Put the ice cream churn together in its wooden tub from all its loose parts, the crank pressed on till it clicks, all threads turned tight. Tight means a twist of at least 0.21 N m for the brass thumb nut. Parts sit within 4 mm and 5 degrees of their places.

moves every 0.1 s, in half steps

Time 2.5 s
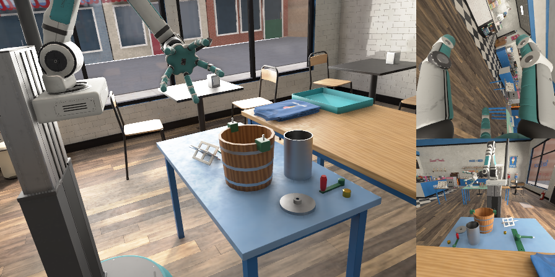C521 R483532465527523406407480469158t500410647i585472647m553573647r447573647l415472647e406435516

R499498498
B502500500
B508499500
B516498500
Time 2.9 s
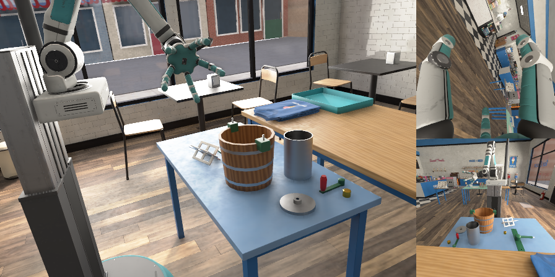C521 R485531465527523406407480469158t500410647i585472647m553573647r447573647l415472647e408435516

R502502499 B524497500
B532497500
B538496500
B542495499
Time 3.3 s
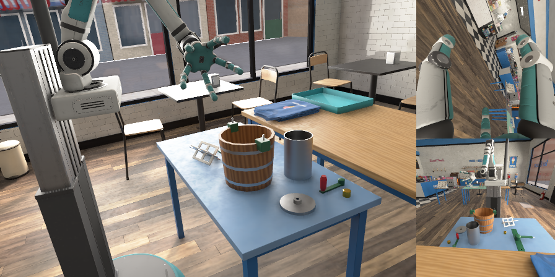C521 R500531467527523406407480469158t500410647i585472647m553573647r447573647l415472647e421435518

B546495499
B549495500
B550494500
B550494499
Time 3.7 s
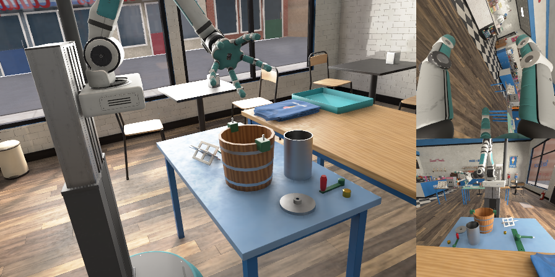C521 R522532469526523406407480469158t500410647i585472647m553573647r447573647l415472647e442435520

B549495499
B546495500
B542495500
B537496500
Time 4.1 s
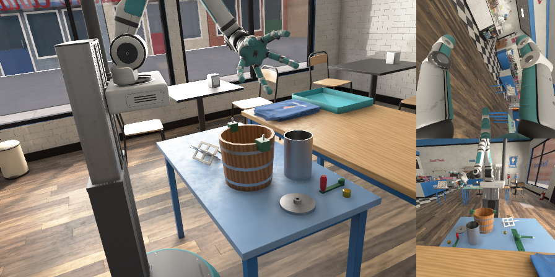C521 R541532471526523406407480469158t500410647i585472647m553573647r447573647l415472647e462435522

B531497500
B524497500
B517498500
B509499500
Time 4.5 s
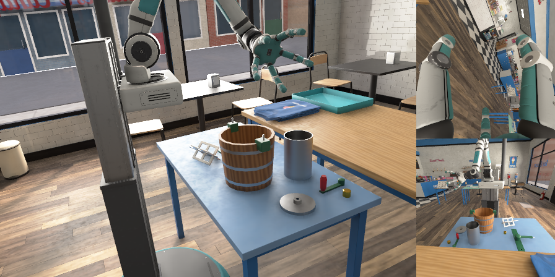C521 R551532472526523406407480469158t500410647i585472647m553573647r447573647l415472647e473435524

hold
hold
hold
R502508499e504510501
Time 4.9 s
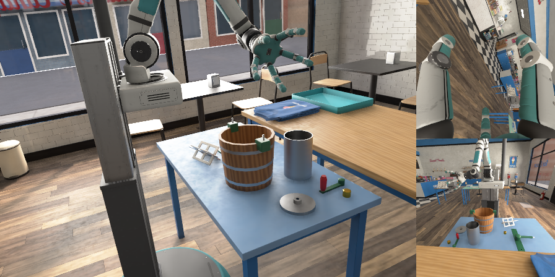C521 R550532472526523406407480469158t500410647i585472647m553573647r447573647l415472647e474435524

R502524499e502524501
R499538498e502538501
R496546499e506544502
R498548499e508544500
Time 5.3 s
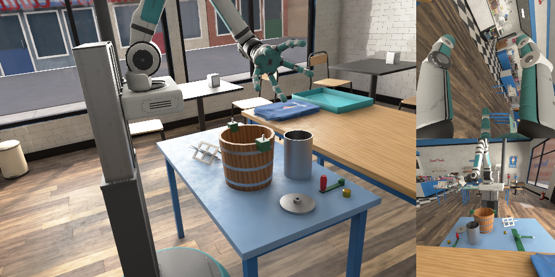C521 R551541473526523406407480469158t500410647i585472647m553573647r447573647l415472647e475443524

R499542498e504542501
R499540498e500540500
R497540497e500540500
R496538499e498540499
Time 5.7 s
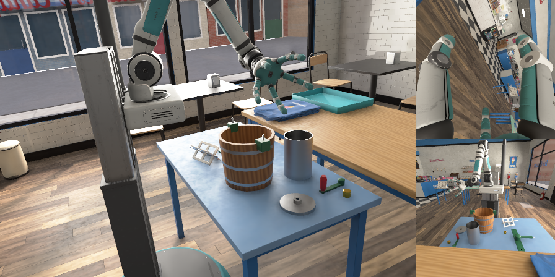C521 R551550472526523406407480469158t500410647i585472647m553573647r447573647l415472647e476452524

R498536499e498540499
R499534498e496538499
R499524498e488534498
hold
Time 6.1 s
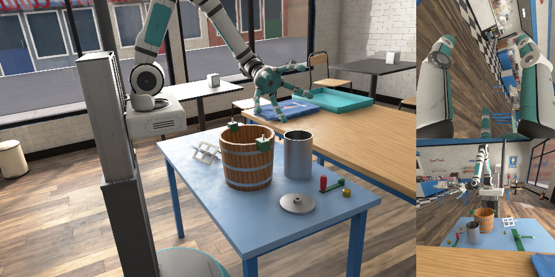C521 R551557473526523406407479469158t500410647i585472647m553573647r447573647l415472647e474460524

hold
hold
hold
hold
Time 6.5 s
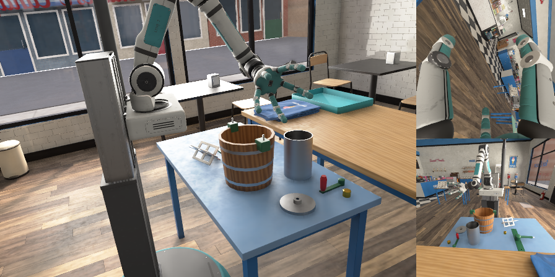C521 R551556473526523406407480469158t500410647i585472647m553573647r447573647l415472647e474460524

R504510514507504492500t500502500i498501500m499498500r501498500l502501500
R513520533513508483500t500505500i495502500m497496500r503496500l505502500
R521530550519510472500
R526536560526510462500t500503501i496501501m497497501r503497501l504501501
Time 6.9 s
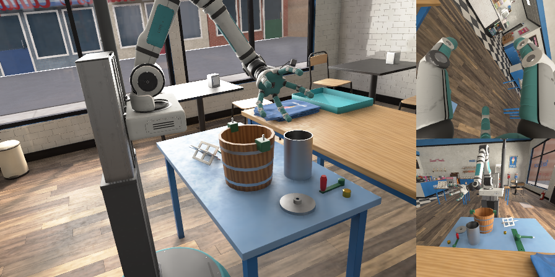C521 R555562481525529408404498473154t500415647i581474647m550569647r450569647l419474647e477462526

R528540567532510455500t500513503i481506504m488483504r512483504l519506504
R527540569537512455500t500501500i499500500m500499500r500499500l501500500
R528540567542510458500t500506501i490503502m494492502r506492502l510503502
R528540567544508463500t500494498i509497497m506508497r494508497l491497497
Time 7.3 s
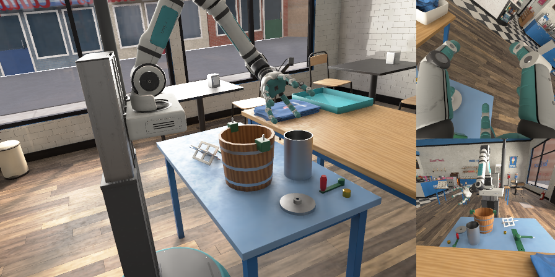C521 R561571497530546416408536486139t500420648i572476649m545562649r455562649l428476649e480464531

R527538564545506468500
R527538564548506471500
R527538562550506473500m502503499r498503499
R528538561551504478500
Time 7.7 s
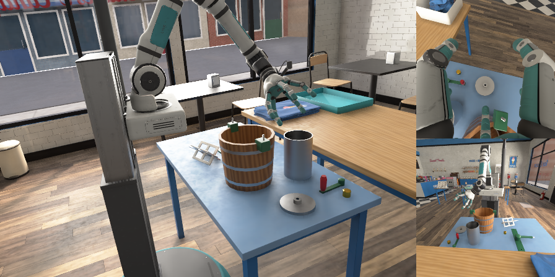C521 R568581512538565435418556508152t500416647i579474647m549568647r451568647l421474647e479464532

R528538561552506488500
R525536562552508499500
R528538561552508507500
R528538559548510514500
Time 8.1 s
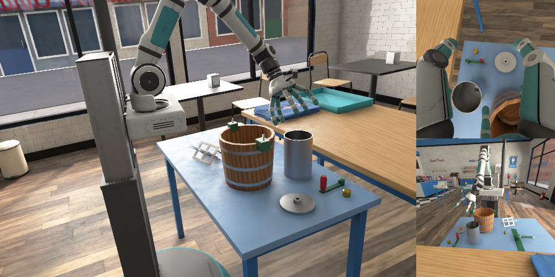C521 R574590527534585461419548534152t500416647i580474647m549568647r450568647l420474647e482465531

R530536559544514520500
R530536559541516523500
R530538561540518527500
R528540561537522530500
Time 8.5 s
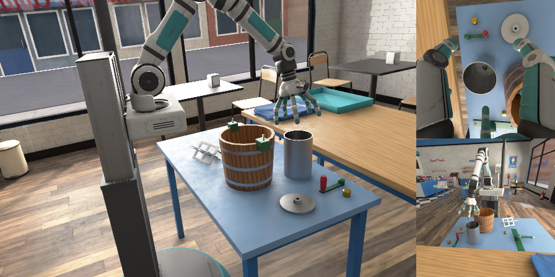C521 R581599541514598486419520556152t500416647i580474647m549568647r450568647l420474647e493472532

R526542558531524528500
R522546551525522520500
R512544531516514511500
R502538509
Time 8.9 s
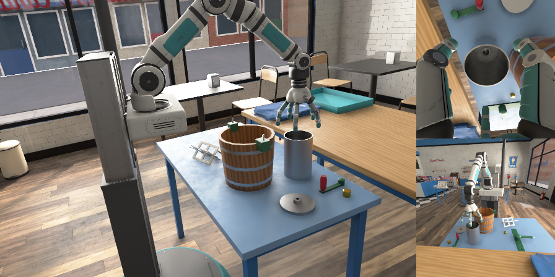C521 R585609551500600499426500567152t500416647i580474647m549568647r450568647l420474647e505483534

R496522499502500501500
hold
hold
R499498498
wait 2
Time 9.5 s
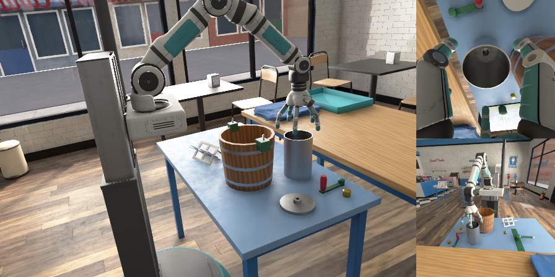C521 R584611551500600500426500567152t500416647i580474647m549568647r450568647l420474647e506485534

hold
R499496496
hold
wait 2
R497514497
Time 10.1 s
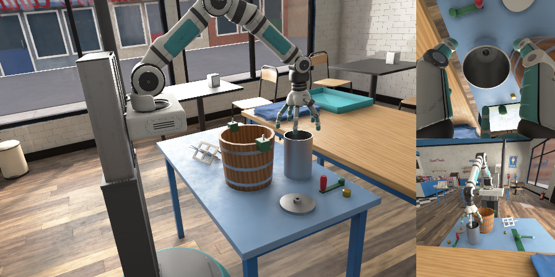C521 R585611551500600500426500567152t500416647i580474647m549568647r450568647l420474647e506485534

R495532494
R495544494
R495546494
R497544495
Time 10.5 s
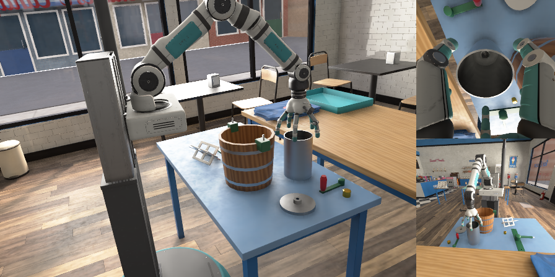C521 R584620550500600500426500567152t500416647i580474647m549568647r450568647l420474647e510489534

R499542498t500502500i498501500m499499500r501499500l502501500
R499536498t500506500i495502500m497496500r503496500l505502500
R496530499t500509500i492503500m495493500r505493500l508503500
R499516498t500510500i490503500m494492500r506492500l510503500
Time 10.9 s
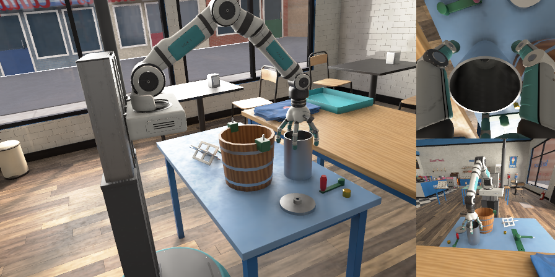C521 R584628550500600500426500567142t500421647i575476647m547564647r453564647l425476647e513493535

Rt500508500i490503500m494491500r506492500l510503500
Rt500506500i489503500m494491500r506491500l511503500
Rt500505500i489503500m494491500r507491500l511503500
R498498499t500505500i495501500m494492500r506492500l505501500
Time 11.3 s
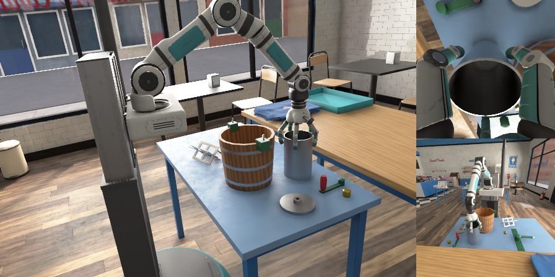C521 R584629550500600500426500567120t500430647i563479647m540554647r460554647l437479647e513494535

Rt500506500i495502500m497497500r500501500l499500500
Rt500507500i500501500m500501500l499500500
Rt500502500i490504500m494492500r506492500l511504500
Rt500516499i470510496m481474496r520472496l532511496
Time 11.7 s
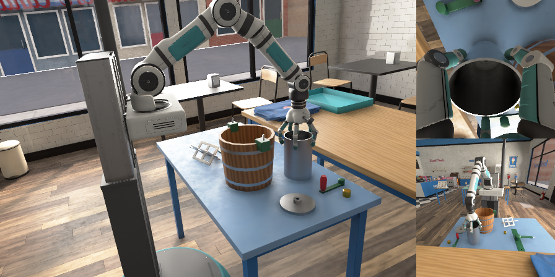C521 R584629550500600500426500567116t500435647i562480647m539554647r461554647l437479647e513494535

Rt500530495i452515486m470458486r530458487l548516487
Rt500535494i448517483m468455483r532456484l551518484
Ri449518483r532458484
Rm469457483
Rt500533494i451518484m470458484r531459485l549517485
R499494498t500531495i453517486m471460486r529461487l547516487
R499476498t500530496i454517487m472460487l546516488
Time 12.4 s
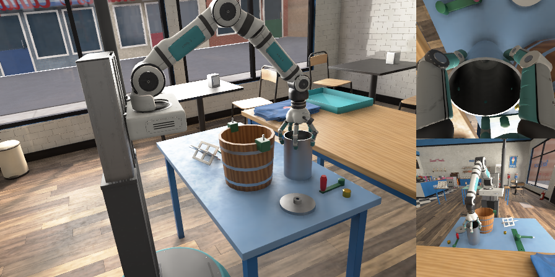C521 R584629550500600500426500567112t500436647i560479646m538551647r462552647l439479646e513494535

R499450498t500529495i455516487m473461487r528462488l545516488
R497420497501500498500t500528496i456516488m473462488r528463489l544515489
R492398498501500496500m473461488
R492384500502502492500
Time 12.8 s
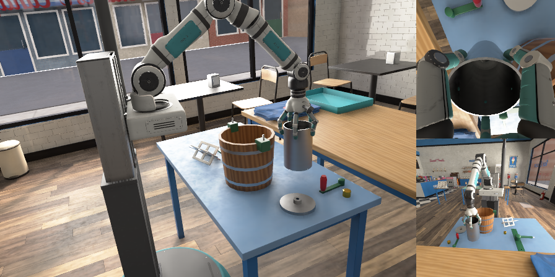C521 R584614550501600500426501567112t500436647i560479646m538551647r462552647l439479646e506485533

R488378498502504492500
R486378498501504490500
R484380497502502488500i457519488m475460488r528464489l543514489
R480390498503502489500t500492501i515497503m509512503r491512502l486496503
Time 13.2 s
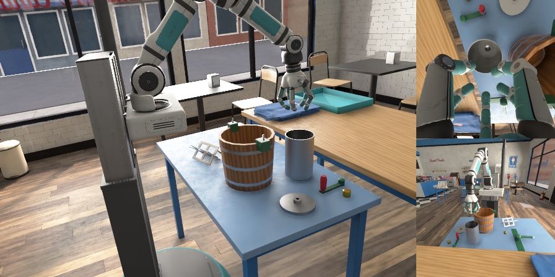C521 R581588550510600501428506569042t500461643i523493638m515518638r486521639l476492639e491470531

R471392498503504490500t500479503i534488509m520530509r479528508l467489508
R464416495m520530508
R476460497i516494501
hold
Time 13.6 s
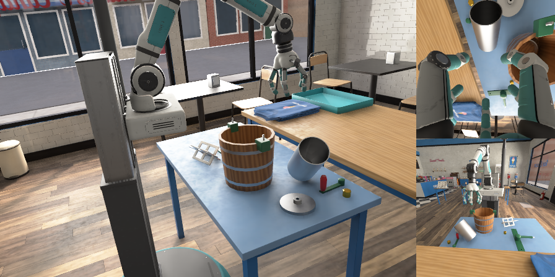C521 R575571549514599502430509571100t500441647i555482647m534547647r466547647l445482647e478462528

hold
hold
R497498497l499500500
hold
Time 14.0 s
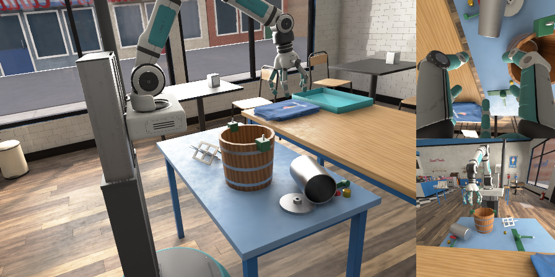C521 R576571550514599502430508570103t500440647i557481647m535548647r465548647l444481647e478463528

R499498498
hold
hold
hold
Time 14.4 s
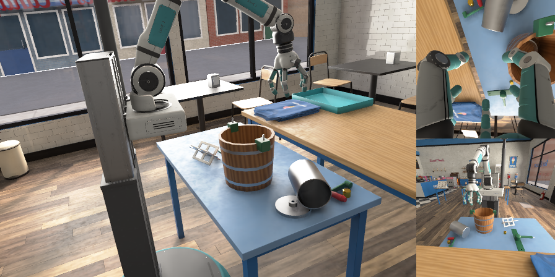C521 R576571550514599502429508570103t500440647i557481647m535548647r465548647l443481647e478463528

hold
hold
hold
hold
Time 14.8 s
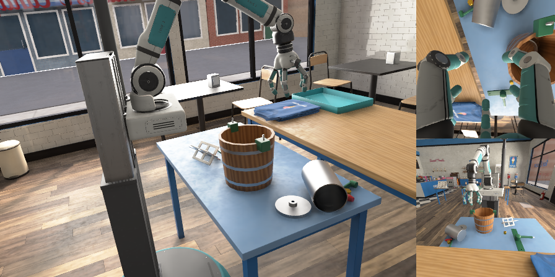C521 R576571550514599502430508570103t500440647i557481647m535548647r465548647l443481647e478463528

hold
R501512482503510505500t500502500i498501500m499499500r501499500l502501500
R507526462505520510500t500505500i495502500m497496500r503496500l505502500
R513542441509530517500t500509500i492503500m495493500r505493500l508503500
